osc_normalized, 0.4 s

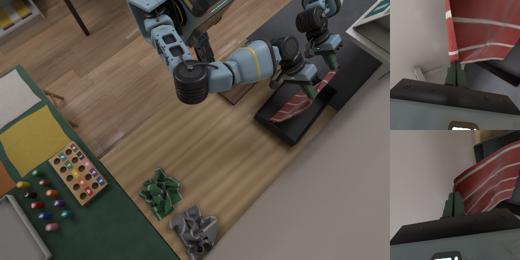R 621 -49 294, 77 16 -62, -64 10 -77, 2. L 606 135 264, 77 15 -62, -64 10 -76, 2. Base. Camera 607 -602 1004, -23 23 -94, 70 71 0

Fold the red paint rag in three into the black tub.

[-0.066, -0.002, 0.169, -0.023, 0.023, 0.002, 0.94, -0.069, -0.005, 0.170, -0.026, 0.024, -0.002, 1.00, 0.000, 0.000, 0.000]
